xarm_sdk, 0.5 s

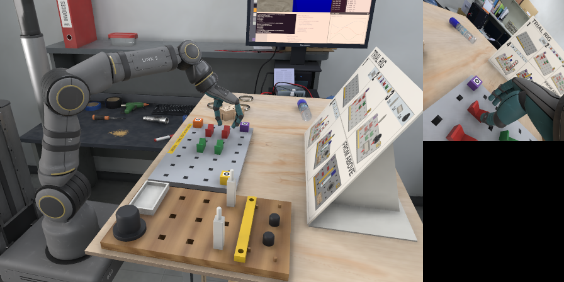R 416 279 59, 1 4 -100, 100 0 1, 28, tips 12 19 105, 17 59 106, 3 58 106. Base. Camera 576 -590 438, -21 87 -44, 97 23 -1
arm.set_servo_cartesian([416.2, 279.2, 58.8, 179.5, -2.1, 89.8])
arm.set_gripper_position(292)
arm.move_thumb(12.1, 18.7, 105.0)
arm.move_index(17.0, 59.3, 106.0)
arm.move_middle(3.1, 58.5, 105.6)
base.move(0.0, 0.0, 0.0)

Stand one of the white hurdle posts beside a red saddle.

arm.set_servo_cartesian([444.7, 152.4, 100.4, 179.7, -1.1, 90.6])
arm.set_gripper_position(295)
arm.move_thumb(12.2, 19.1, 105.0)
arm.move_index(18.0, 59.2, 105.0)
arm.move_middle(3.1, 59.1, 105.6)
